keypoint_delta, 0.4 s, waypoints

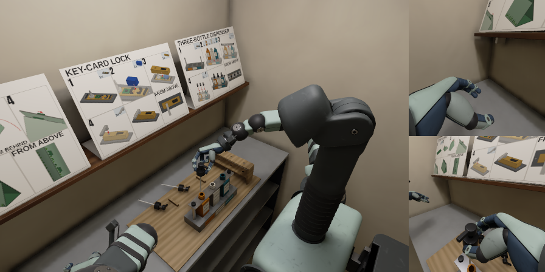R -17 591 651, -29 68 -68, -92 -1 38, 26, tips 13 19 104, 21 58 105, 6 58 105, -9 36 46. L -335 639 341, -46 64 61, 79 -1 61, 47, tips 12 -9 104, 20 -69 105, 6 -69 105, -8 -34 55. Base. Camera 866, -1 56 83, 100 1 0

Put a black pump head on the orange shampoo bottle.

R501561493485510516514511507t502520494i498489497m499491497r500500500 L500500500503500502496500497t500500500i500500500r500500499 B500500500
